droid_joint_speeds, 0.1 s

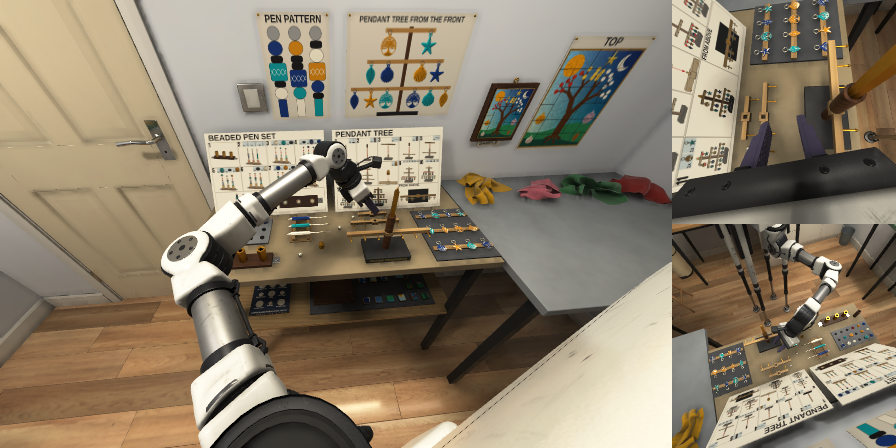R joints -17 88 76 91 76 72 25, 702 -382 128, -10 -58 -81, -99 16 1, 36. Torso joints 522. Base. Camera 246 -37 542, 68 -33 -66, -44 -90 0

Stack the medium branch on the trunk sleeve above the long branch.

[0.59, -0.08, 0.15, -0.99, -0.06, 0.23, 0.85, 0.67, 0.000, 0.000, 0.000, 0.00]
